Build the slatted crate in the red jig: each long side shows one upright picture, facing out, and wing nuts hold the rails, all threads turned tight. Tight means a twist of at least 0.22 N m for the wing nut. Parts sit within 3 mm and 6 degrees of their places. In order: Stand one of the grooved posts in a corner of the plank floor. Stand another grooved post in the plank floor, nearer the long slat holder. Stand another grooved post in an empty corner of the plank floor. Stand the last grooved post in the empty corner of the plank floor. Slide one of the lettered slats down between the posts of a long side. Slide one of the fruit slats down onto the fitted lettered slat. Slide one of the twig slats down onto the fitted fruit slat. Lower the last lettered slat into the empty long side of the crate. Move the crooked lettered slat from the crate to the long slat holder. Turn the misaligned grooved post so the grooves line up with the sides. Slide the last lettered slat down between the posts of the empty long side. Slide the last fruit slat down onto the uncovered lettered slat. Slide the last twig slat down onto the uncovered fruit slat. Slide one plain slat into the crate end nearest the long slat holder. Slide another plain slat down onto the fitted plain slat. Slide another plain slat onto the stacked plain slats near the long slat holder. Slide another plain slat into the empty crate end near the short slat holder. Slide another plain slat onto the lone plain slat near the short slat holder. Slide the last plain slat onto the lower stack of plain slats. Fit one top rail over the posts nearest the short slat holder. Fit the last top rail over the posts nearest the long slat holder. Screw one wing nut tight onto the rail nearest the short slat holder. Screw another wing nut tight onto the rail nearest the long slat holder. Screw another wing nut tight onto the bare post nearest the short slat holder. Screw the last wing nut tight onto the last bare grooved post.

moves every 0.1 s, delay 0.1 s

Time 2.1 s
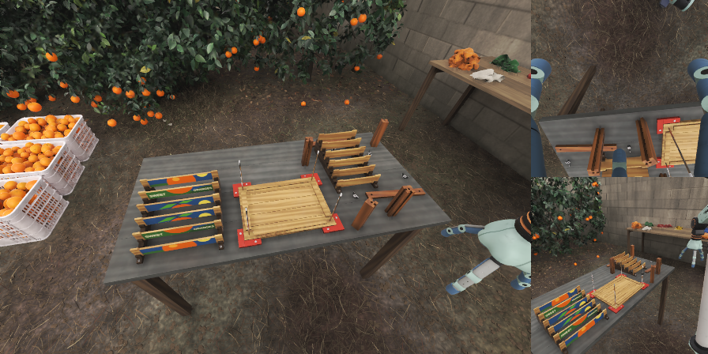C547 R617619292499600500411500545142t500418647i571541647m429541647e569513234 E527547

hold
B502499502
B508497506
B516495512
B524492518
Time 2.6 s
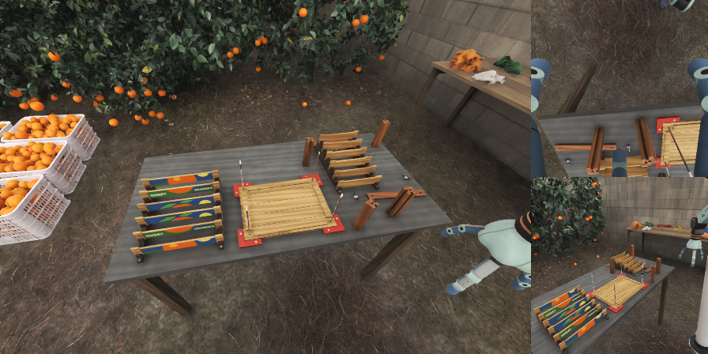C547 R617618292500600500411500545142t500418647i571541647m429541647e569513234 E527547

B532489525
B539487530
B545485535
B551483539
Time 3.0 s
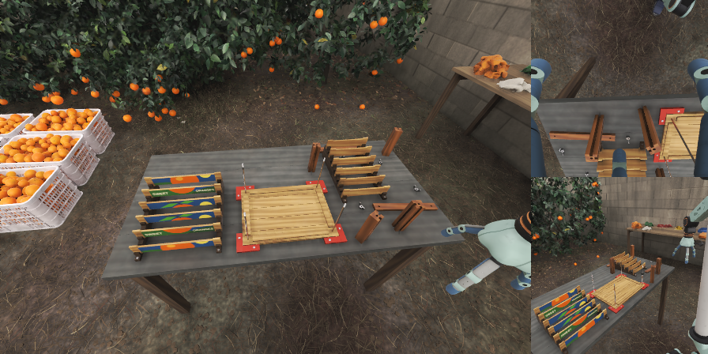C547 R617618292500600500411500545142t500418647i571541647m429541647e569513234 E527547

B556482543
B560481546
B563480549
B565479551
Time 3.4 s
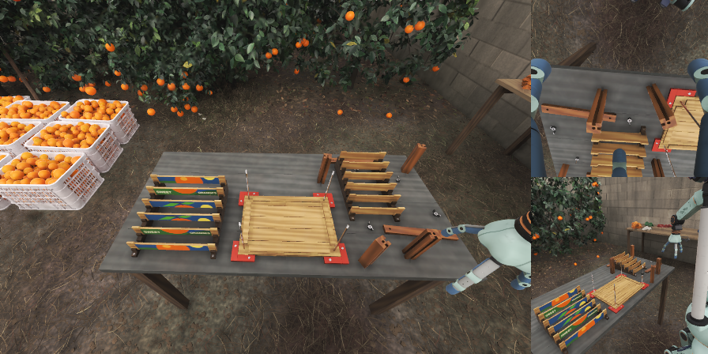C547 R617618292499600500411500545142t500418647i571541647m429541647e569513234 E527547

B566479551
B567479552
B567479552
B565480550
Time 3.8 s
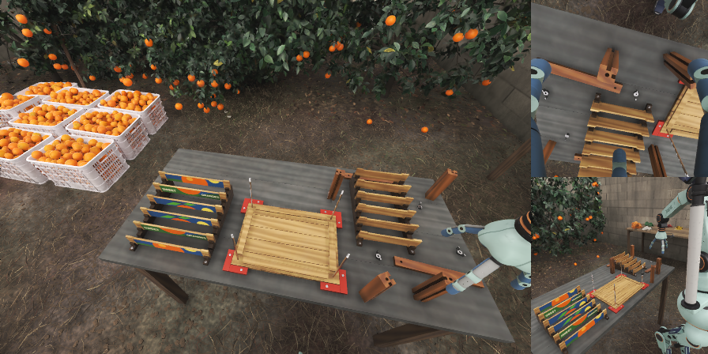C547 R616619292499600500411500545142t500418647i571541647m429541647e566513231 E527547

B562481548
B559481545
B555482542
B549484538
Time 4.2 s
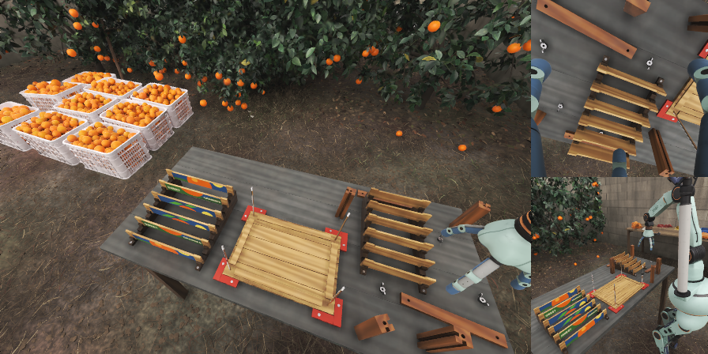C547 R616619292499600499411500545142t500418647i571541647m429541647e569513234 E527547

B543486534
B536488528
B529490522
B521492517
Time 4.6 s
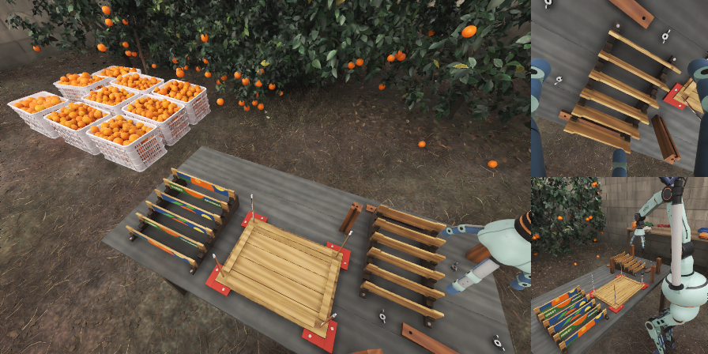C547 R616619292499600499411500545142t500418647i571541647m429541647e569513233 E527547

B513495511
B506498505
hold
hold
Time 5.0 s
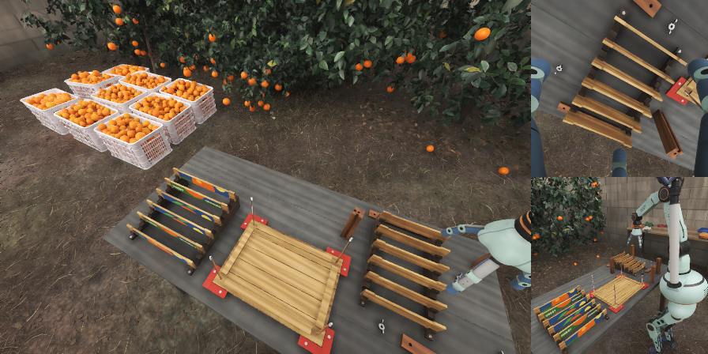C547 R617619292499600499411500545142t500418647i571541647m429541647e569513234 E527547

hold
hold
hold
hold
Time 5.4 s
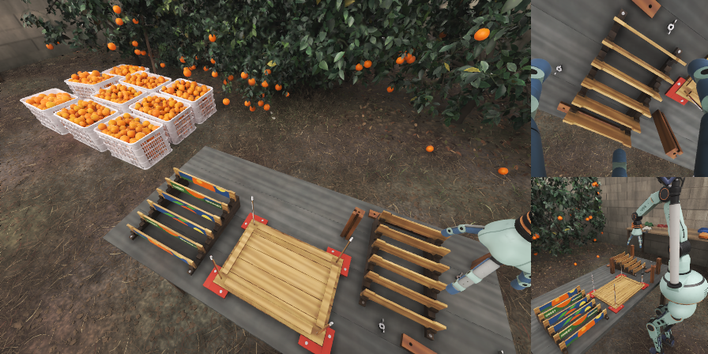C547 R617618292499600500411500545142t500418647i571541647m429541647e569513234 E527547

hold
R504501501500506500500t500511500i491495500m509495500
R509502503500512500500t500512500i490494500m510494500
R515503505500518500500t500511500i490495500m510495500
R519504506500524500500t500507499i491495499m509495499
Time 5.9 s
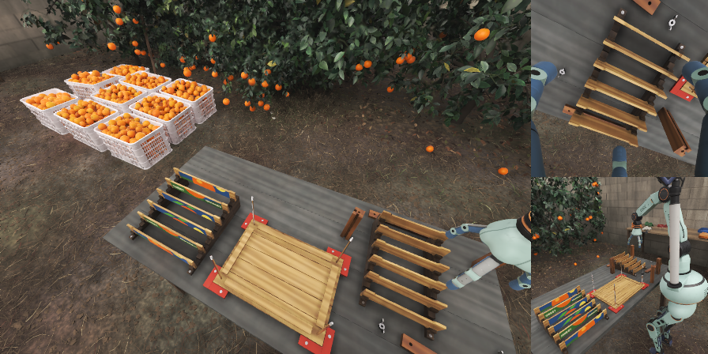C547 R618619293499600500415500552131t500427647i564537647m436537647e570514235 E527547

R523505507500530500500t500506500i491495500m509495500
R526505508500534500500t500505500i491494500m509494500
R527505509500535500500t500506500i490494500m510494500
R527505509500536499500t500507500i490494500m510494500
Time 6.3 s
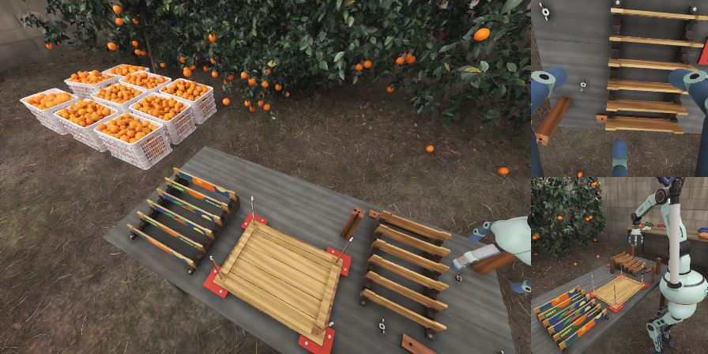C547 R628621296499600499445500583110t500435647i553531647m447531647e577517240 E527547

R527506509500536499500t500508500i490494500m510495500
R528506509500536499500t500508500i490494500m510494500
R528506509500536500500t500508500i496498500m504498500
R527505509500536500500t500508500i496498500m504497500
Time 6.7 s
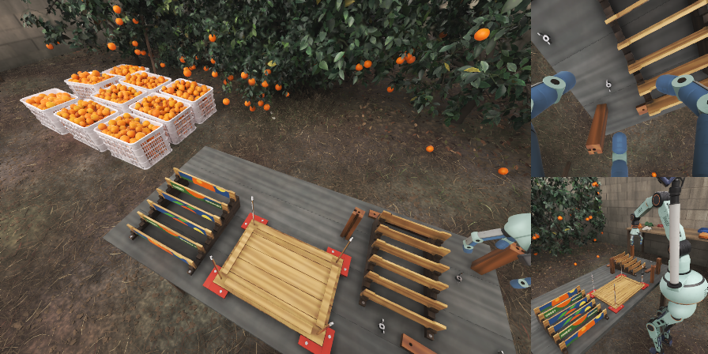C547 R641623300499600499502501600083t500445647i541523647m459524647e587524247 E527547

R527505509500536499500t500508500i496498500m504498500
R527505509501536499500i499500500m501500500
R527506509501536499500t500508499i488493498m512493498
R527506508500536499500t500504500i499499500m501499500
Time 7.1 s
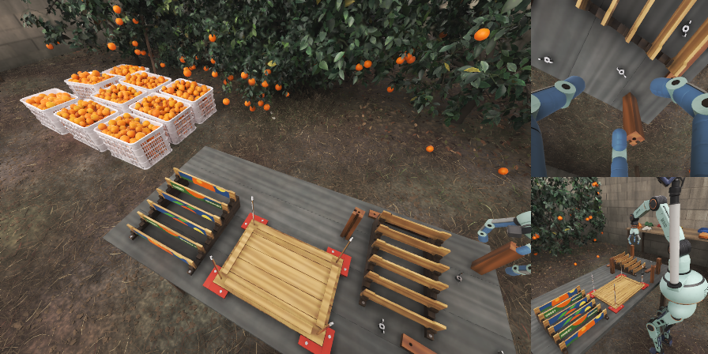C547 R652625304499600499548501588074t500453647i538522647m462522647e593529250 E527547

R527506508500536500500t500509498i488493497m512493497
R527506509500536500500t500501500i504502500m496502500
R527506509500536499500
R527505509501536499500
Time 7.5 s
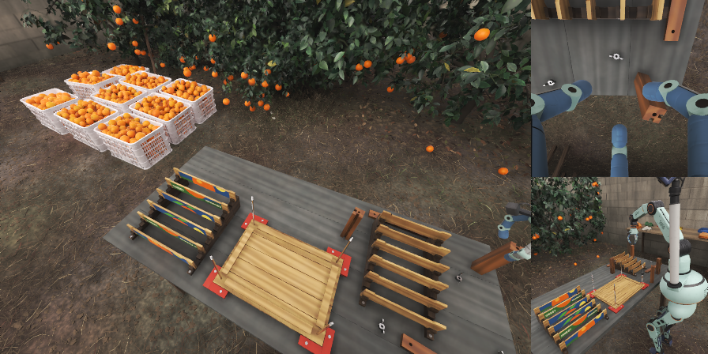C547 R664628308499600499586502550056t500461646i530517645m470517645e601538255 E527547

R527505509501535499500i503502501m497502501
R526506508500534499500
R523506507500530500500
R519505506500525500500
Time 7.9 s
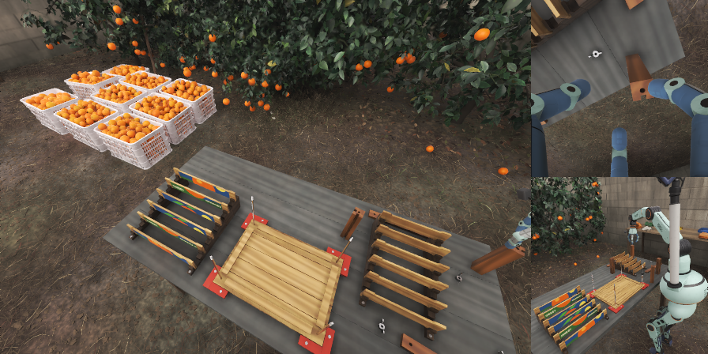C547 R676631312499600499600501493068t500458646i536521647m464521647e612553259 E527547

R512507504500516499500
R506509502501508499500
R502506501
hold
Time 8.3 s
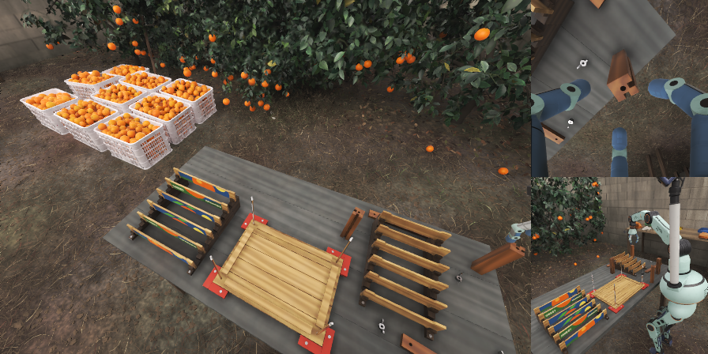C547 R681634314499600500596500473068t500458646i536521647m464521647e614557260 E527547

hold
hold
R500510500500499500500t500511500i491495500m509495500
R500521499t500508499i490494498m510494498
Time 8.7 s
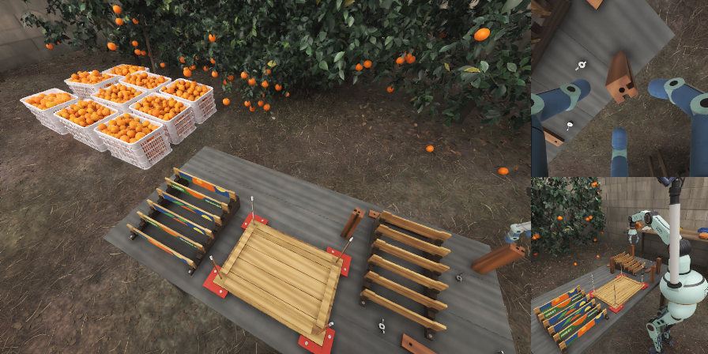C547 R681635314500600500596500473065t500460646i535520647m465520647e614558261 E527547

R500526499500499500500t500503500i497498500m503498500
R500526500500499500500t500504500i496498500m504498500
R500527500t500512497i486492495m514492495
R500526500t500503500i497498500m503498500
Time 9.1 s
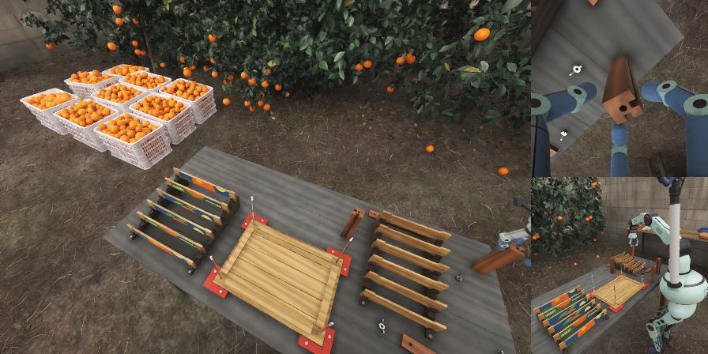C547 R681647313499600500597501475046t500469646i527515646m473515646e616561262 E527547

R500523500t500508498i489493496m511493496
R500518500t500496502i506503503m494503503
R500511500m495503502
Rt500496502i507504503m493504503
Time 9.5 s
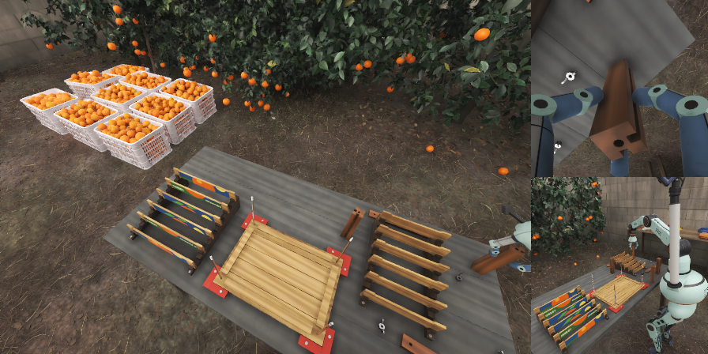C547 R681655313499600500597501475038t500471646i522513645m477513645e617564262 E527547

Ri503502501m497502501
Rm499500500
hold
Rm501499500
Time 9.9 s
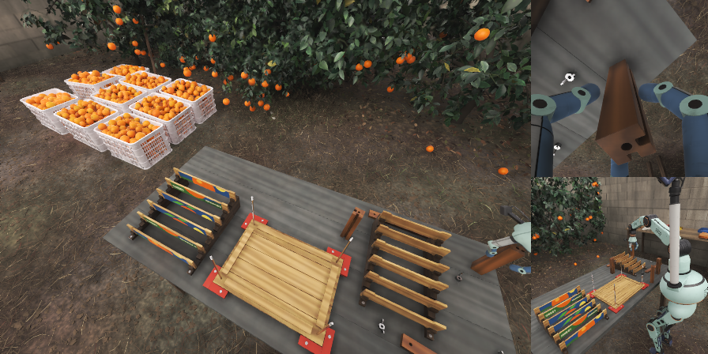C547 R681655313499600500597500475047t500468647i527515647m473516647e617564263 E527547

hold
hold
Rt500506500i495497500m505497500
hold
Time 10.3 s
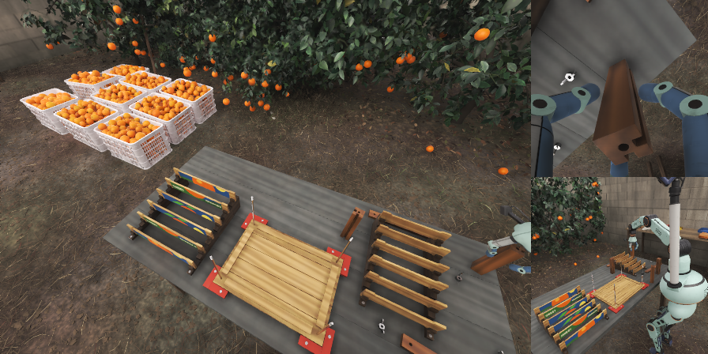C547 R681655313499600500597500474045t500469647i527515647m474515647e617564263 E527547

Rt500506500i495497500m505497500
Rt500506500i495497500m505497500
Rt500502499i498499499m502499499
Rt500505498i494497497m506496497
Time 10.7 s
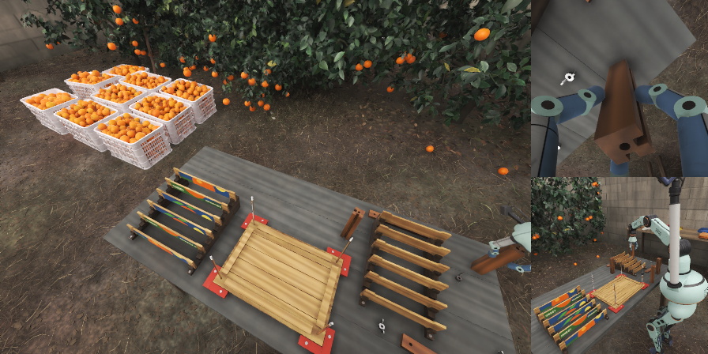C547 R681655313500600500597500474036t500475648i523513648m477513648e617564263 E527547

hold
hold
Ri496498498m504497498
Ri496498499
hold
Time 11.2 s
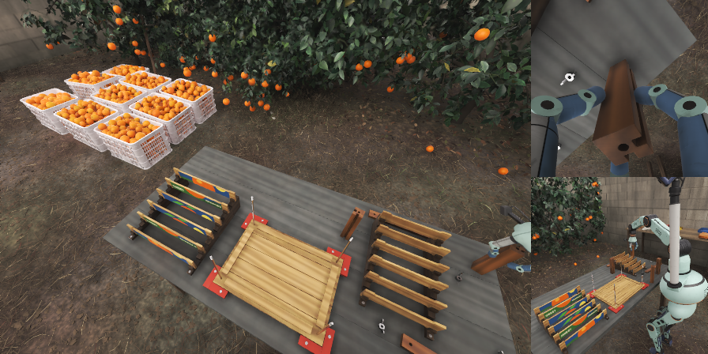C547 R681655313499600500597500474035t500475647i522513646m478513647e617564263 E527547

R500498500500499500500
R500487500500495500500
R499474500500489500500
R496460500500477500500
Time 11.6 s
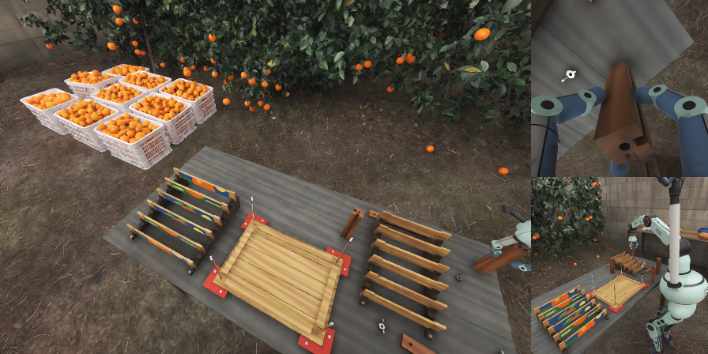C547 R681649313499600500598500483035t500475647i522513647m478513647e616562262 E527547

R491452500500465500500
R481453501500458500500
R470459502499455500500i495497498m505496498
R459467502499455500500i495496498
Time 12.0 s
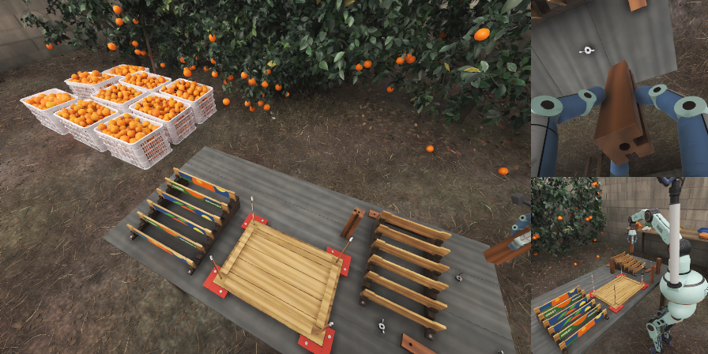C547 R673630314500600500591500540035t500475647i522513647m478513647e608549259 E527547

R449475503499455501500
R444482503499456501500
R442486503500457501500
R440487503500458501500
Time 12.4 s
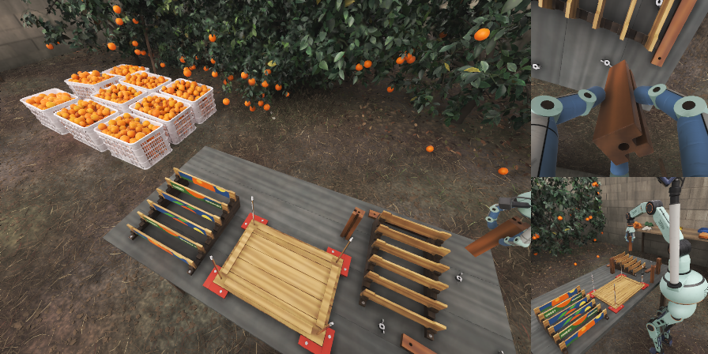C547 R650621315500600500547500588035t500475647i522512647m478513647e593532255 E527547

R440486503499458500500
R440486503499458500500
R441487503499458501500
R442487503499458501500
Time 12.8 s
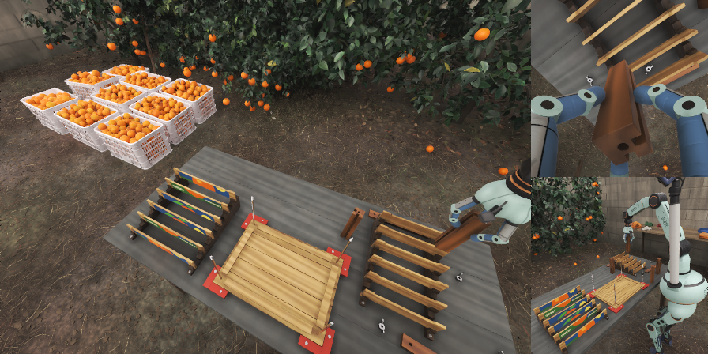C547 R624616316501600499486501599035t500475647i522512647m478513647e578522249 E527547

R441487503500458501500
R440487503500459501500i495498498
R441487503499459501500
R440486504499458501500
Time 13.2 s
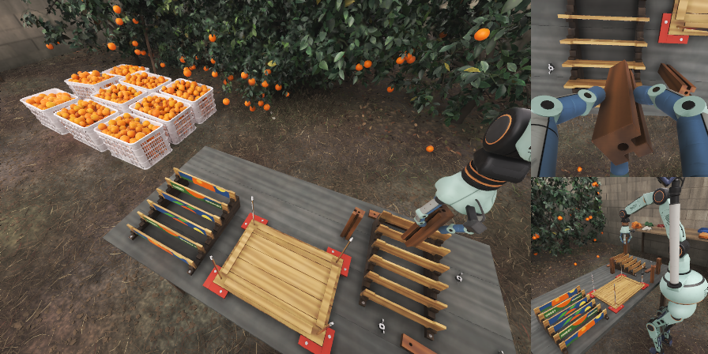C547 R598610317501600499430501571035t500475647i522512646m478513647e567516242 E527547

R441486504499458501500
R442487503500459501500
R446488503500462501500
R454491502500468501500
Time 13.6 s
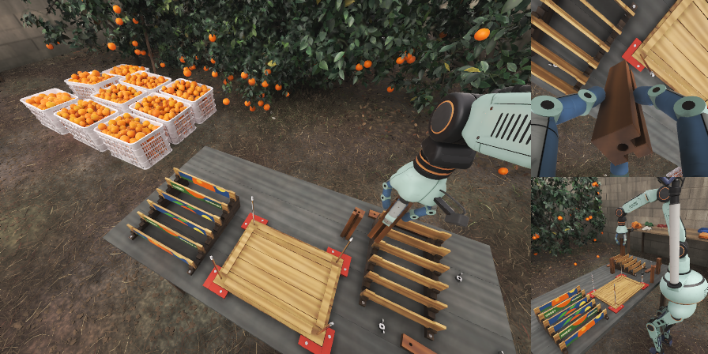C547 R573604318501600499402501518035t500475647i521512646m478513647e560513237 E527547

R466496502499476501500
R481503501500486501500
R493508501500494501500
R499507500
